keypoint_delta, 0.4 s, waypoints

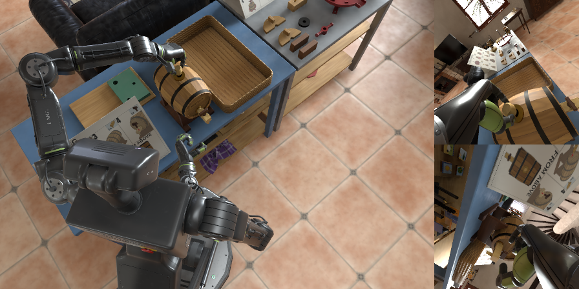R -131 1145 543, 57 20 80, -82 2 57, 30, tips 16 16 107, 16 78 108, 6 43 74, -10 40 66, -21 39 59. L -189 984 753, 1 100 1, -66 1 -75, 13, tips 15 -27 124, 15 -66 125, 7 -45 63, -10 -43 56, -22 -42 51. Base. Camera 2035, -4 91 41, 100 4 0

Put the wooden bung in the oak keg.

R499500500504499497496500502t500500500i500500500m500500500l500500500 L499506501509499509492499489t502483495i503516496m500500500r500500499l501501501 B500500500
